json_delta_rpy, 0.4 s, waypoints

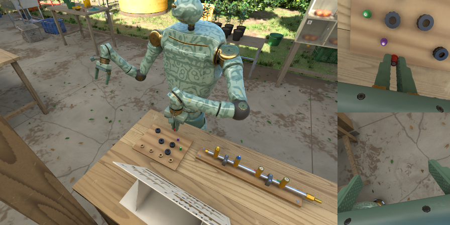R 409 -502 142, 48 0 -88, 0 -100 0, 110. L 433 157 96, 1 -1 -100, 11 -99 1, 11. Base. Camera 967 521 791, -59 -45 -67, -60 80 0

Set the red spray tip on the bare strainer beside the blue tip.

{"right": {"position": {"x": -0.1, "y": 0.3, "z": 0.2}}, "left": {"position": {"x": -4.6, "y": 83.7, "z": 49.6}, "rotation": {"roll": 0.0, "pitch": 0.3, "yaw": 0.0}, "grip": 0.08}, "base": {"forward": 0.0, "left": -0.1, "turn_left": 0.0}}
